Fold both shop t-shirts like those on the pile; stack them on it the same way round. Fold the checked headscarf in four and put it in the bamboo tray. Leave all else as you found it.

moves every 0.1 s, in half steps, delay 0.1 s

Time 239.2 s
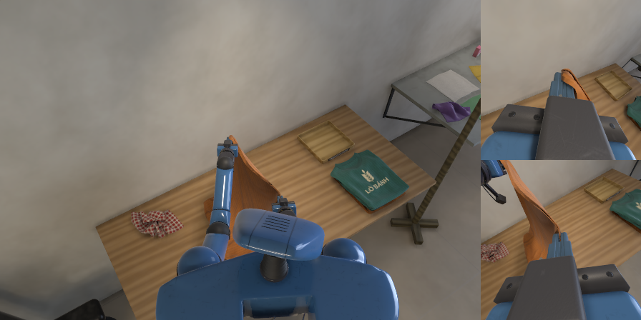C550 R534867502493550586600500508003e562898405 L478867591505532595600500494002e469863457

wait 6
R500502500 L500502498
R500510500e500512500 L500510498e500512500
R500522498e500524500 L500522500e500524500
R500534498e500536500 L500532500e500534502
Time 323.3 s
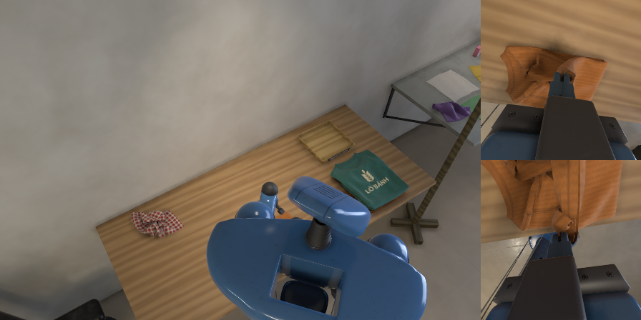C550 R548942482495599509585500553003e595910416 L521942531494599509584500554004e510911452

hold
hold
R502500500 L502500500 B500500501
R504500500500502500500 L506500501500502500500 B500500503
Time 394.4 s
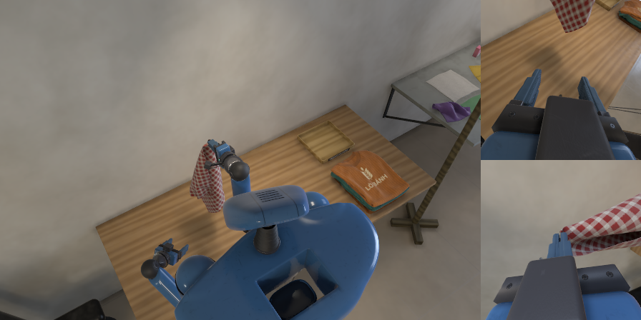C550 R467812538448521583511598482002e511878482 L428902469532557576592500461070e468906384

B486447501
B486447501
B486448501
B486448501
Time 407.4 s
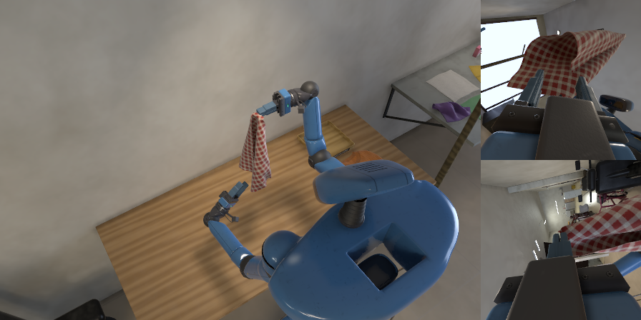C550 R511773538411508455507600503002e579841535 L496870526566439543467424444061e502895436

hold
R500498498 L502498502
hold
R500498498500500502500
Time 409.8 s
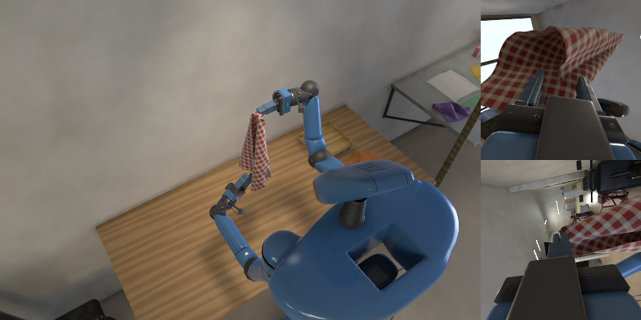C550 R512772538411507455506600503002e579841535 L503855527565437542464426444061e506897434

L500478498
L500482500
hold
hold
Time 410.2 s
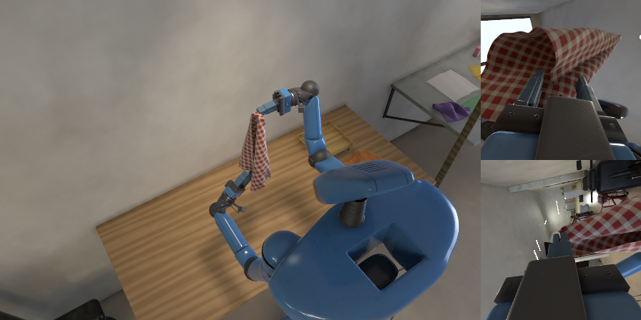C550 R512772538411507455506600504002e579841535 L503851527565437542464426444061e506897434

hold
L508494503500500498497
L515490509500500500496
L515490511
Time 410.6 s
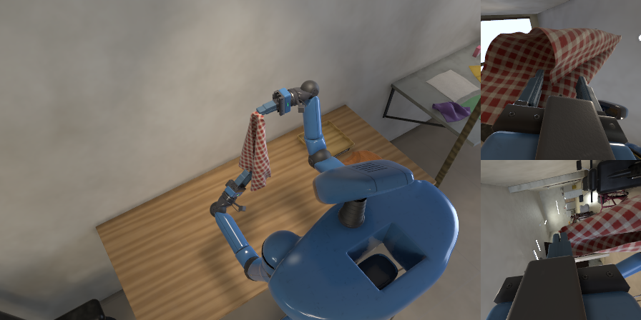C550 R511772538411507455506600504002e579841535 L504850528564436542463426444061e506897434

L513490509
L511492505
L506494503500500500497
hold
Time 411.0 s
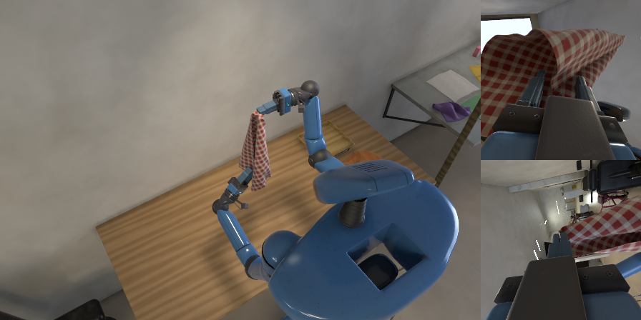C550 R512772538411507455506600503002e579841535 L506848530565437542464426444054e507897436

hold
L502500500500500500490
hold
hold
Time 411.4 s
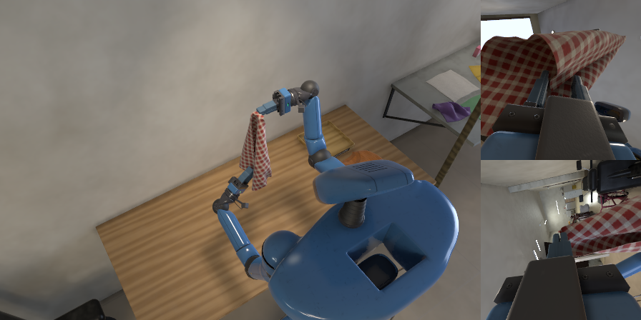C550 R512772538411507455506600504002e579841535 L507848530565437542464426444044e507897436

L500498498500500500489
hold
hold
L500500500500500500490
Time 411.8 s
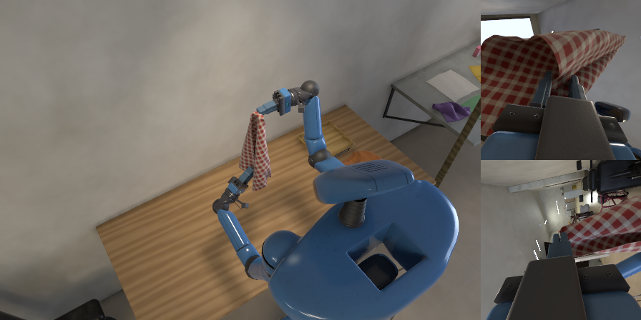C550 R512772538411507455506600503002e579841535 L507848530565437542464426444033e507897436

hold
L500500500500500500497
hold
L500498500500500500490
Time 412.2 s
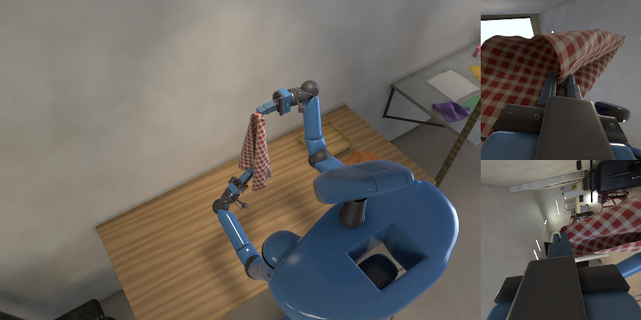C550 R512772538411507455506600503002e579841535 L507848530565437542464425444020e507897436

hold
hold
L502500498
L502500498500500500495
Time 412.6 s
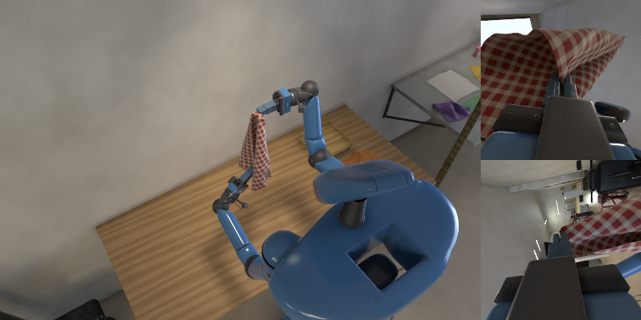C550 R512772538411507455506600503002e579841535 L507848530565437542464425444010e507897436

L500500500500500500495
L500498500
hold
hold
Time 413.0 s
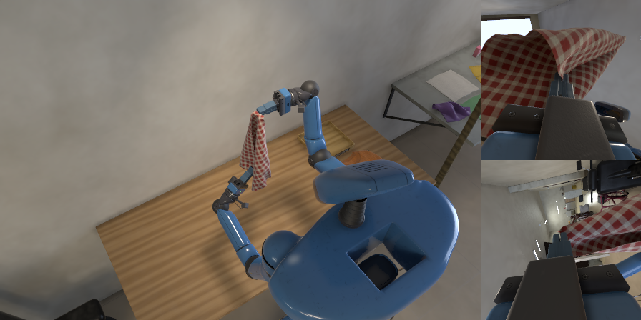C550 R512772538411507455506600503002e579841535 L507848530565437542464426444002e507897436

hold
hold
hold
hold
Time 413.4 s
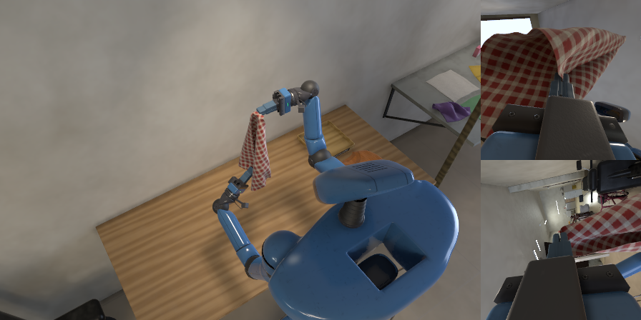C550 R512772538411507455506600503002e579841535 L507848530565437542464425444002e507897436

hold
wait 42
R504502500504500502500 L498500496498502500500
R508504501508502503500 L493502495494502499500
R512506503511502505500 L493502493492502499500
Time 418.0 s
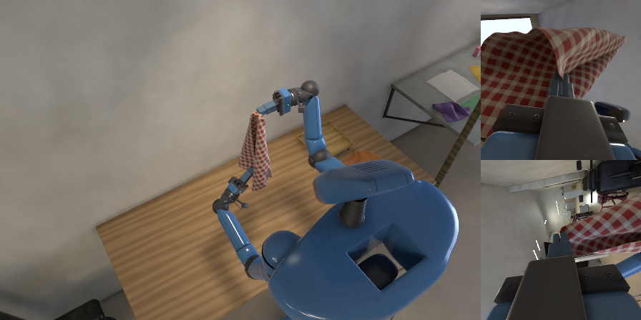C550 R512772538411507455506600505002e579841535 L506848530565437542463425445002e507897436

R512506503511500505500 L493502493490502501500
R512508501513500505500 L491502493490502501500
R512508503515500505500 L491502491490502501500
R512510503515500505500 L491504491490502501500
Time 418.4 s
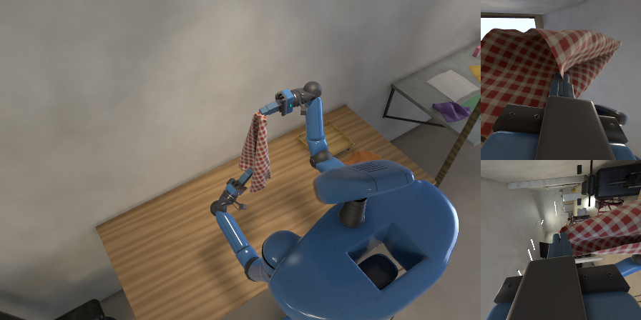C550 R514774538410508457502599513002e581843535 L505849528566440546462422451002e507897434

R514512503515500505500 L489502491490502499500
R514514503515500505500 L489502491488504499500
R516514502517500506500 L489504491488504501500
R518518502519500508500 L489504489486504501500
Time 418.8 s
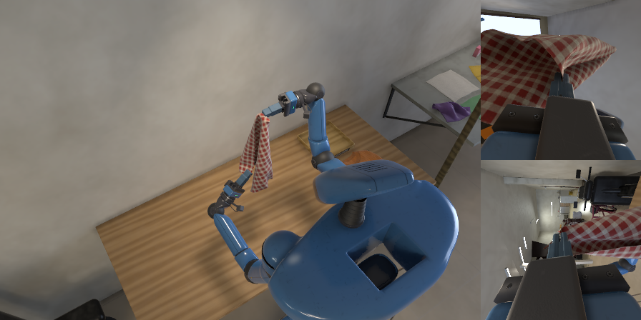C550 R517777539410509458498597524002e583845536 L502850526567444549461418458002e506898432

R518520502519502508500 L487506489486504501500
R520522502521502508500 L487506489484504502500
R520524502523500508500 L487506487484504500500
R522528502523500508500 L485506485482504500500
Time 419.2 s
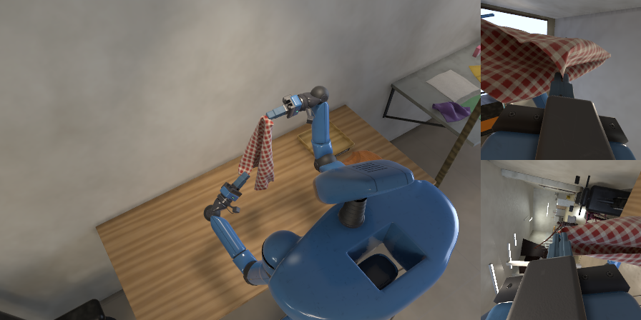C550 R521781540409510460493592539002e586849535 L499851524569450553461413469002e505898430

R524530500525500510500 L483506486482504502500
R524532500527500509500 L485508485480504502500
R524534500527500509500 L485510485480504500500
R526540499529502507500 L482510484480502500500
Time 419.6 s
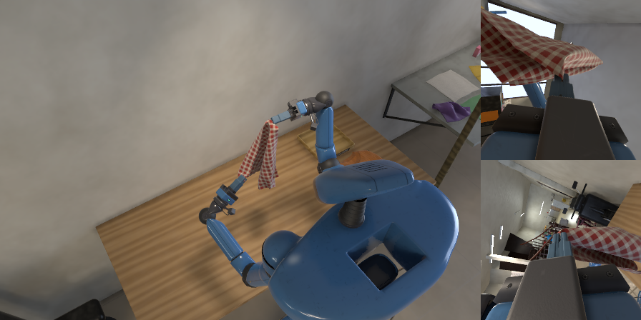C550 R526788540408511463487582556002e591855534 L496853521570459558461410483002e504899428

R528546499531502505500 L482510482478502502500
R530550497533500505500 L484512477476500502500
R532556497533500505500 L485512473476498502500
R534562495533500505500 L489514471476498502500
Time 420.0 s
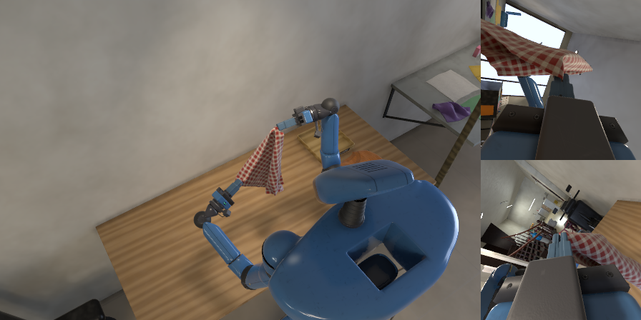C550 R532798540407514466484566573002e596863531 L492855517571469563461408499002e502899425

R534564495533500505500 L491514469476498502500
R531566493533500505500 L491514467476498502500
R531570491533502505500 L493516467476500502500
R527570489533502505500 L495516466476500502500
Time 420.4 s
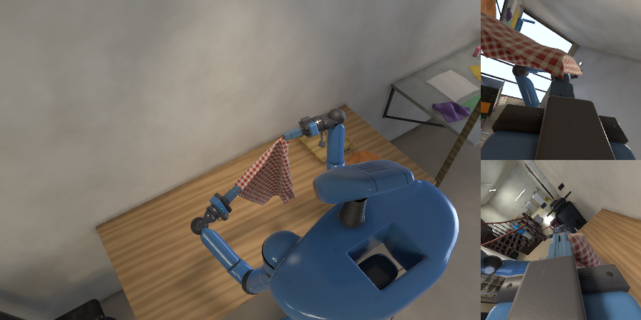C550 R540812539406518471482545587002e602874524 L489859510570483569463409516002e503901421

R525568488533500505500 L497516466476498502500
R525568484530500503500 L499518468476498502500
R522566482528500501500 L501518472478498502500
R520564482526500499500 L503516474480496500500
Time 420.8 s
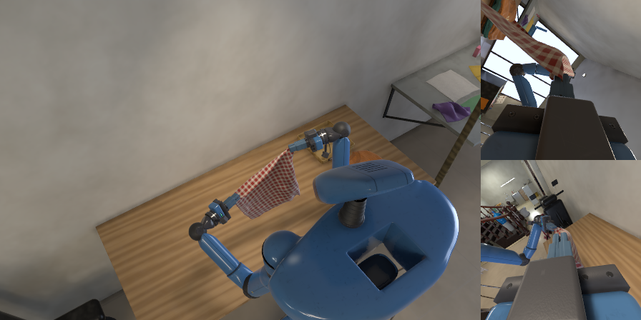C550 R545828536405521477481522596002e608886513 L489863503570497572463412532002e504902418

R520564482524500498500 L503516472480494498500
R520562480522500498500 L505516471482492498500
R518560480522500500500 L507516473482492498500
R518556482520500500500 L508516475484494498500
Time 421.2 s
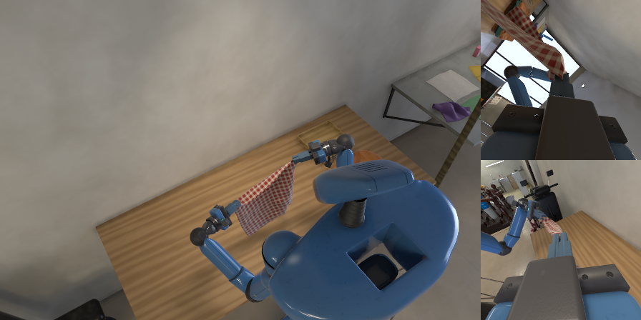C550 R550842532405525481482503598002e612895501 L489866497566507574461419543002e507903414

R518554482518500498500 L508516475484494498500
R516552482518500498500 L508514475484494500500
R515548485516500498500 L508514477486494499500
R515546485516500498500 L508514479488496497500
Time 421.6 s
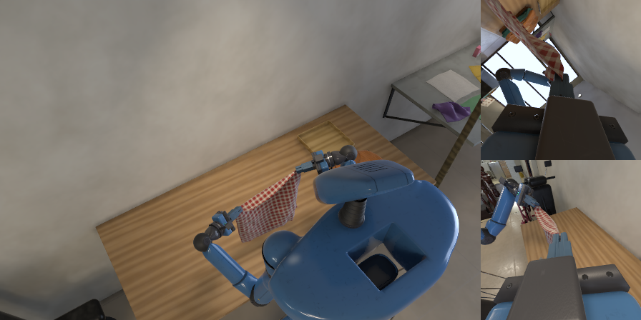C550 R554856528405528486482487598002e616902485 L491870491562517577457426551002e512905409

R515544485514500499500 L508512479488496497500
R513540485514502499500 L508512481488496499500
R511536487512500499500 L508510483490496499500
R511534487510500499500 L508510483490496499500
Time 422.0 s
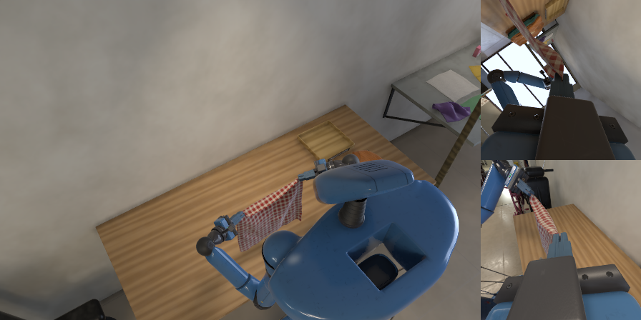C550 R557864525405530490483478596002e617904476 L493873487560522577454431556002e514905408

R511534489510500499500 L509510485490496499500
R509532489510500501500 L507510485492496499500
R509530489510500501500 L507510485492498499500
R509528489510500499500 L509508487492498499500
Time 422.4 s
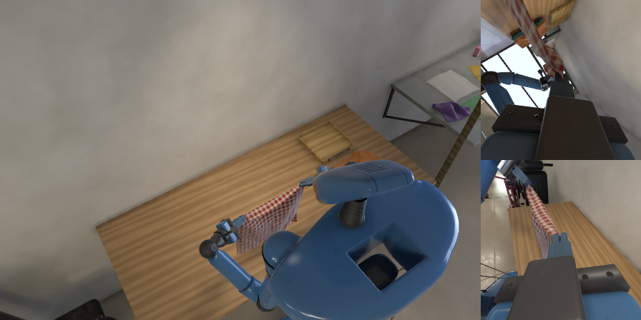C550 R559872523405530492482470594002e618906467 L494875483558527577451436559002e517906406

R507526489510500499500 L507506489494498501500
R505516493 L503504494496498500500
hold
hold
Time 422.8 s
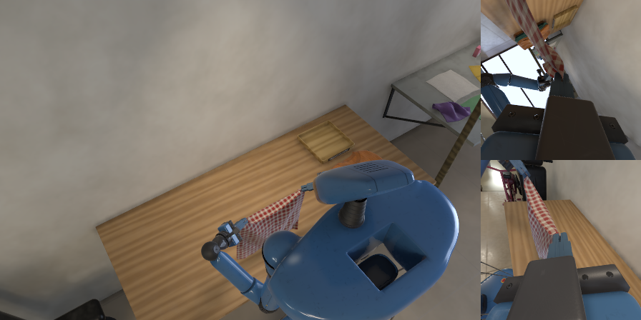C550 R561877521405531494483464592002e618906460 L496877481556531577450439561002e519906404

L500500500
hold
hold
hold
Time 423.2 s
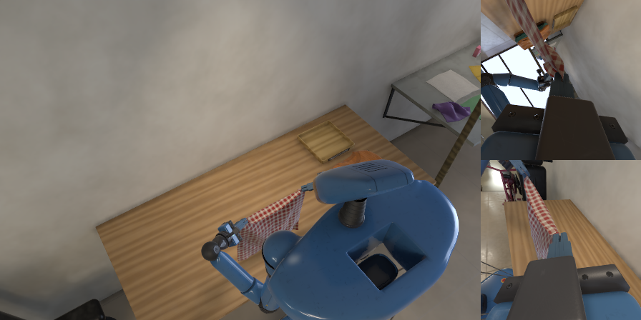C550 R561877521405531494483464592002e618906460 L496877481556531577450439561002e519906404

hold
hold
hold
hold
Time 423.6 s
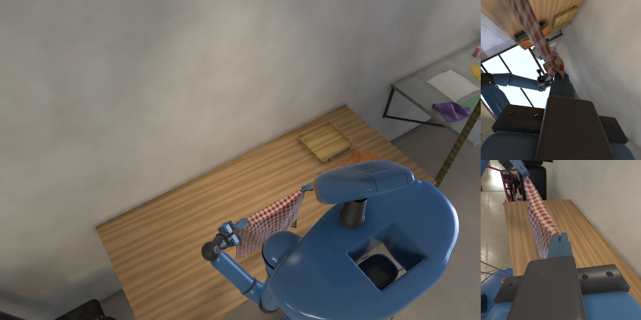C550 R561877521405531494482464592002e618906460 L496877481557531577450439561002e519906404

hold
hold
hold
hold
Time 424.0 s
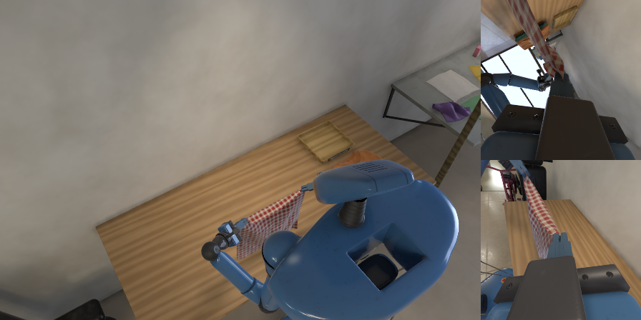C550 R561877521405531494482464592002e618906460 L496877481557531577450439561002e519906404

hold
hold
hold
hold
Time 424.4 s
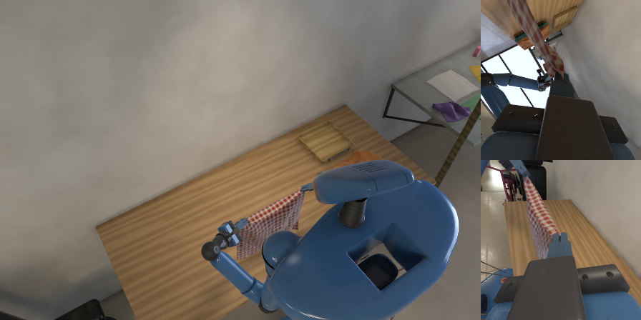C550 R561877521405531494482464592002e618906460 L496877481557531577450439561002e519906404

hold
hold
hold
hold
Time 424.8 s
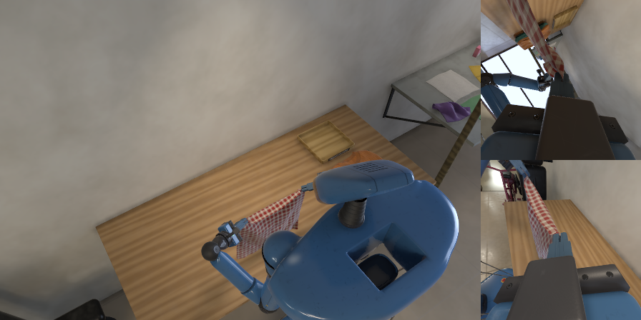C550 R561877521405531494482464592002e618906460 L496877481557531577450439561002e519906404

hold
hold
hold
hold
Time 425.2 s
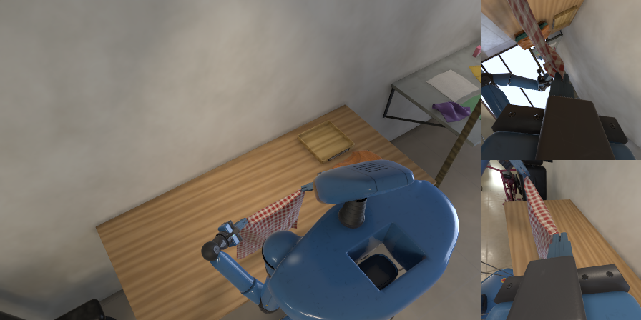C550 R561877521405531494482464592002e618906460 L496877481557531577450439561002e519906404

R500506500 L500504500
R500518500e500518498 L500518500e500518500
R500534500e500536500 L500534500e500536500
R500546500e500544496 L500546500e504544498
R500550500e499542492 L500550500e506542497
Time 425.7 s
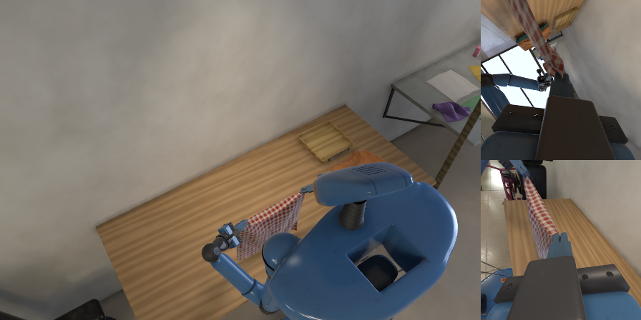C550 R561881521405531494483464592002e619910460 L496881481557531577450439561002e519910404

R500544500e500540496 L500546500e504542498
R500538500e500540500 L500538498e500540500
R500538500e500540500 L500536498e498540500
R500530500e501540506 L500530500e494540503
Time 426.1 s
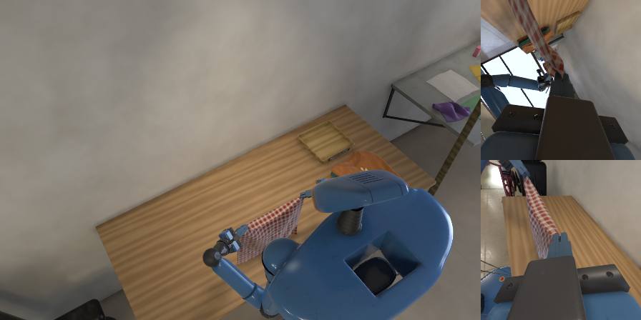C550 R561891521405531494483464592002e619919459 L496891481557531577450439561002e520919404

R500516500e499530510 L500516500e492530505
hold
hold
hold
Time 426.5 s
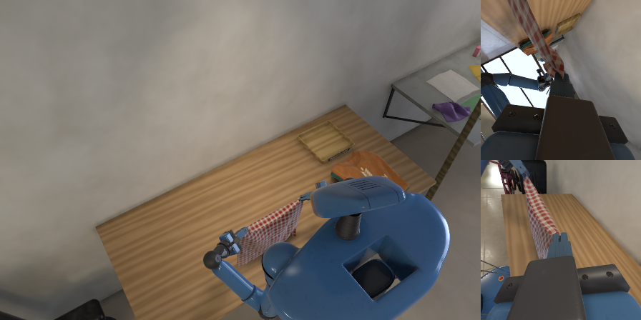C550 R561896521405531494483464592002e618925460 L496895481556531577450439561002e519925404

R502500498
hold
L500502502
R497508506498502498500 L497508506498498498500
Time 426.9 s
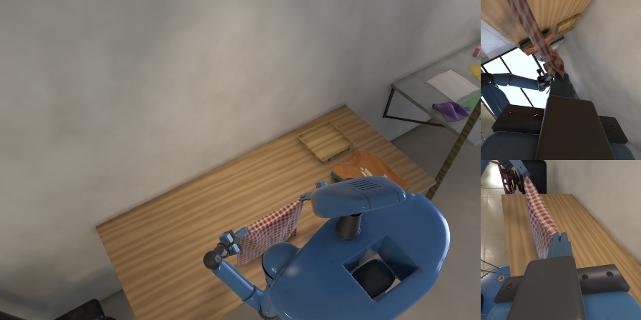C550 R561896521405531494482464592002e618925460 L496895481557531577450439561002e519925404

R493518513494504497500 L493516511494496497500
R492522517492504497500 L489522515491496495500
R490524519491504495500 L488524517491496495500
R490526521491504495500 L486526519489494495500
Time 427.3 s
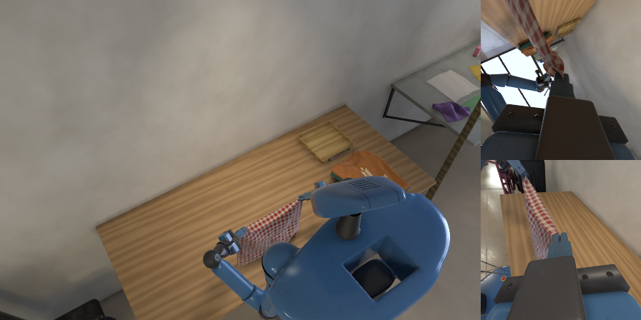C550 R559899523406533495484469594002e618925461 L494899484556533576447443563002e518925405

R488530523489504495500 L484530522489492493500
R487532527489504493500 L482532524487492493500
R485534530487506491500 L480536526487492493500
R483538534485506491500 L479540532485492491500
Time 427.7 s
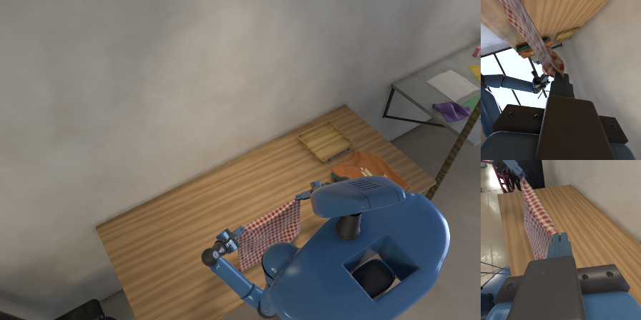C550 R557905528407536494485476596002e618925463 L491905488554536576442451565002e517925406

R480542538485506491500 L475542535483490490500
R476544541489506493500 L474544539485492493500
R474546545493506493500 L472546543490494497500
R472546547495504492500 L470548547492494501500
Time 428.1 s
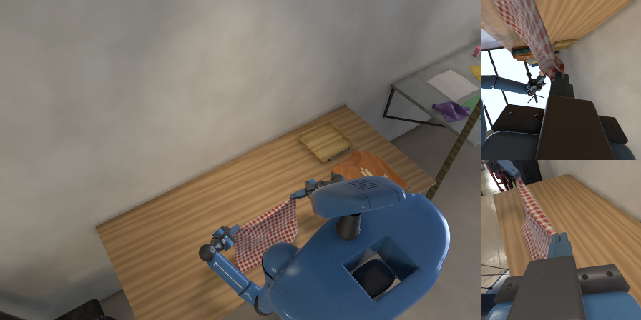C550 R552915536409541494488488599002e617925468 L486915496552541575435462566002e514924409

R471548551495502492500 L469548549492494501500
R469550553495504492500 L467548551492494501500
R469548553497504492500 L467548553492494501500
R469548553497504492500 L467548553492494501500
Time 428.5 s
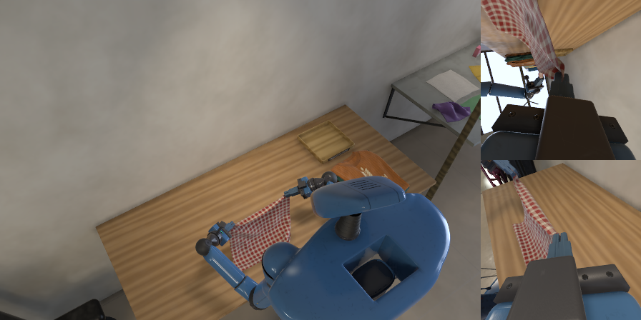C550 R545925547411546494490492599002e614923477 L479925507549546574432466565002e509922415

R469548553497504492500 L469548551492494501500
R471546549497504494500 L471548549492496501500
R472544547499504494500 L470546547494496503500
R474542543499502494500 L472542543494496505500
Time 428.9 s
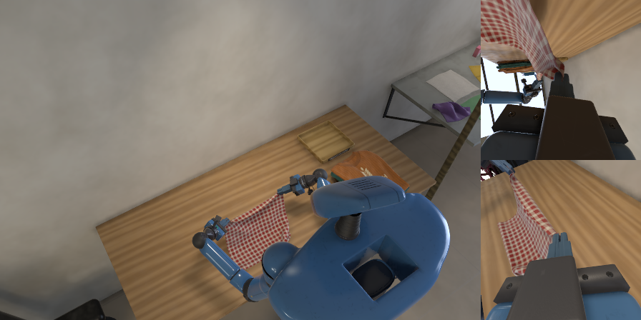C550 R538936559414550495492495600002e610920486 L472936518547550573430471565002e503919422

R478540540499502494500 L476540539494496505500
R479538536501504494500 L477538536
R481534532 L479534532496498502500
R483530530502502496500 L481528528496498502500
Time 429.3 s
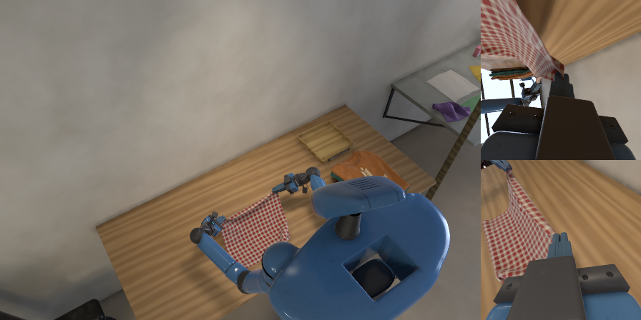C550 R533946568416554496493496600002e607916494 L466946527544553572429471565002e497915429

R485526528500502496500 L482526526496498502500
R486524523500502496500 L484524524
R488522521502502496500 L488522521498498502500
R490518519 L488520517498498502500
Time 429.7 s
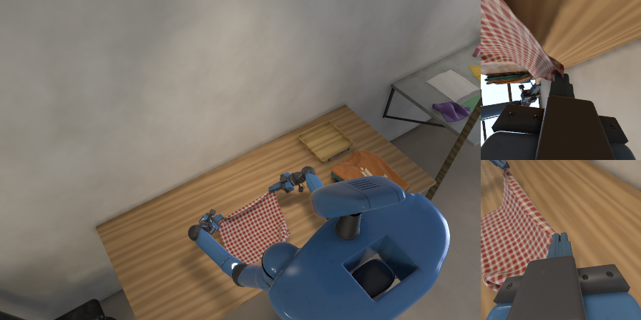C550 R529952574417556497494496600002e604913500 L463952534543556571429472565002e493911435

R491516515500502498500 L489516515498498502500
R495510511 L493510511498498502500
hold
hold
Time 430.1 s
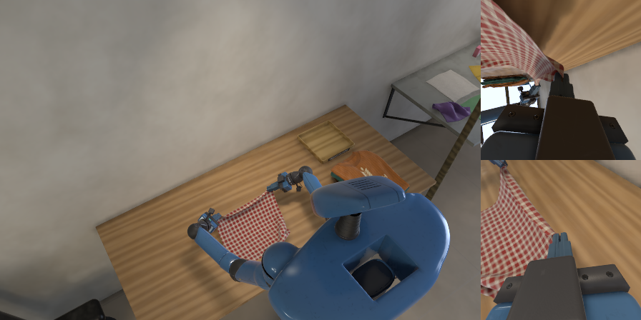C550 R527956578418557498495496600002e602910504 L460956537542557571429472564002e490908438

hold
hold
hold
B502501500
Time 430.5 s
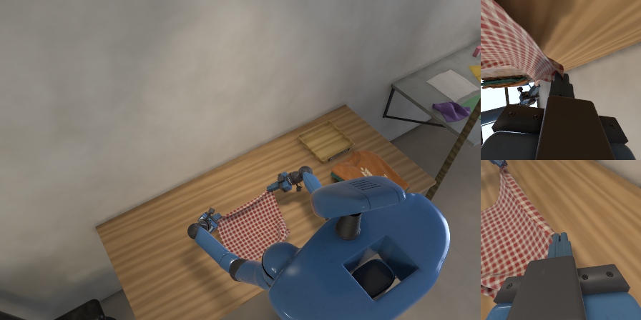C550 R527956578418557498495496600002e602910504 L460956537541557571429472564002e490908438

B507503500
B514505500
R496502502500500498500 B520507500
B524508500
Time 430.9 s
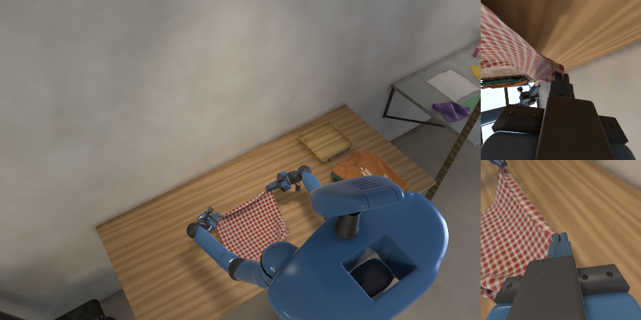C550 R525955579418557498495495600002e599910506 L458955539541557571429472564002e488908440

R496502502 B524508500
B521507500
B516506500
B509503500
